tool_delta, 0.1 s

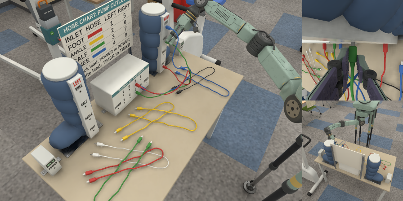R 122 671 1018, -59 75 -30, 45 62 65, 13. Base. Camera 913, 1 76 65, 100 -2 0

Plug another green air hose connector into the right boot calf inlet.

R509500503499501500493 B500500500
